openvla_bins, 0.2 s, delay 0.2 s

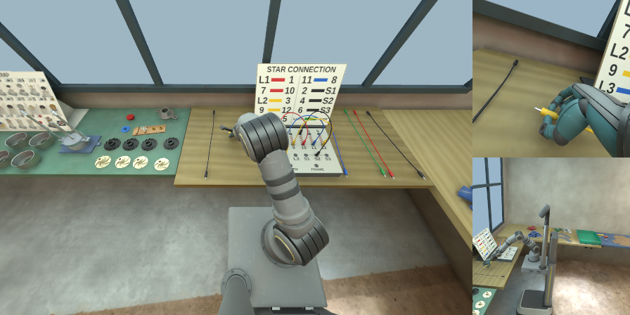R -25 -128 850, -43 34 84, 40 -76 51, 3, tips 15 27 90, 16 46 92, 5 38 53. Base. Head 0 57. Camera 664, 0 -54 -84

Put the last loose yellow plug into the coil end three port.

164 124 116 108 152 106 0 128 129 128 128 127 126 128 128 128 128 128 128 128 128
